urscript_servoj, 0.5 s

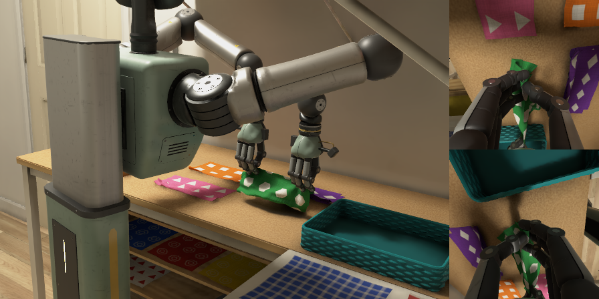R joints 118 45 -117 125 -73 11 -14, 437 -217 888, 1 0 -100, -100 -2 -1, 0, tips 0 -5 143, 23 0 144, 0 12 148, -23 1 144. L joints 115 7 -111 110 -66 17 13, 428 -19 887, 1 0 -100, 100 2 1, 0, tips 0 7 143, 23 -1 144, 0 -11 147, -23 -3 144. Torso joints 645. Base. Camera -648 -1022 1373, 66 69 -28, 73 -69 3
servoj([2.0582, 0.7914, -2.0490, 2.1896, -1.2773, 0.1923, -0.2449]) # right
rq_move(255) # right
set_thumb([0.000, -0.005, 0.143]) # right
set_index([0.023, 0.000, 0.144]) # right
set_middle([0.000, 0.012, 0.148]) # right
set_ring([-0.023, 0.001, 0.144]) # right
servoj([2.0084, 0.1244, -1.9313, 1.9222, -1.1436, 0.2964, 0.2301]) # left
rq_move(255) # left
set_thumb([0.000, 0.007, 0.143]) # left
set_index([0.023, -0.001, 0.144]) # left
set_middle([0.000, -0.011, 0.147]) # left
set_ring([-0.023, -0.003, 0.144]) # left
set_torso([0.645])
set_base([0.000, 0.000, 0.0000])

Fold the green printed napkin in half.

servoj([2.1912, 0.7438, -2.0862, 2.1525, -1.2554, 0.2928, -0.3225]) # right
set_thumb([0.000, 0.002, 0.139]) # right
set_middle([0.000, 0.001, 0.144]) # right
servoj([2.0821, 0.1586, -1.8769, 1.9482, -1.1945, 0.3470, 0.3006]) # left
set_thumb([0.000, -0.001, 0.140]) # left
set_middle([0.000, -0.001, 0.144]) # left
set_ring([-0.023, -0.002, 0.144]) # left
set_base([0.000, 0.000, 0.0002])
